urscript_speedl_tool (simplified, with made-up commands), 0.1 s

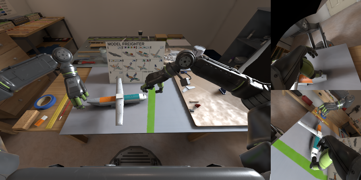R 88 385 311, -1 100 0, -100 -1 4, 23, tips 17 21 106, 17 73 108, 6 43 74, -10 40 66, -21 39 59. L -285 399 263, -1 100 -1, -43 0 90, 55, tips 15 -11 124, 23 -82 125, 6 -82 125, -10 -41 66, -22 -39 60. Base. Head 0 49. Camera 535, 0 76 65, 100 0 0

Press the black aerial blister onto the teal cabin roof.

right: speedl(in_tool([0.022, -0.289, 0.000, 0.03, 0.01, 0.23]), a=5)
right: rq_move(195)
right: set_thumb([0.000, 0.000, 0.000])
right: set_index([0.000, 0.000, 0.000])
right: set_middle([0.000, 0.000, 0.000])
right: set_ring([0.000, 0.000, 0.000])
right: set_little([0.000, 0.000, 0.000])
left: speedl(in_tool([-0.003, -0.002, -0.001, 0.00, 0.00, 0.00]), a=5)
left: rq_move(107)
left: set_thumb([0.000, 0.000, 0.000])
left: set_index([0.000, 0.000, 0.000])
left: set_middle([0.000, 0.000, 0.000])
left: set_ring([0.000, 0.000, 0.000])
left: set_little([0.000, 0.000, 0.000])
set_base([0.000, 0.000, 0.00])
set_head([0.00, 0.00])
